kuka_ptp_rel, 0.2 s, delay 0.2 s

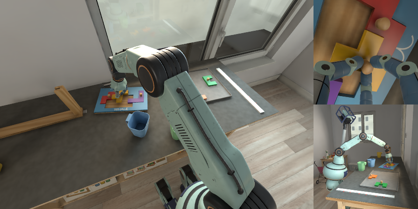R joints -11 41 68 6 45 35, 646 153 50, 23 15 -96, 87 -48 13, 13, tips 0 -12 146, 12 9 146, -13 9 146. Torso joints 152. Base. Camera 50 177 636, 56 -27 -79, -44 -90 0

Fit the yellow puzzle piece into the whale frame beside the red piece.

PTP_REL {A1 0.09, A2 0.14, A3 0.47, A4 0.24, A5 -0.93, A6 -0.31}
GRIP(0.0)
SET_thumb({thumb_x 0.0, thumb_y -1.2, thumb_z 0.2})
SET_index({index_x 0.8, index_y -1.0, index_z 0.4})
SET_middle({middle_x 1.4, middle_y 0.2, middle_z 0.1})
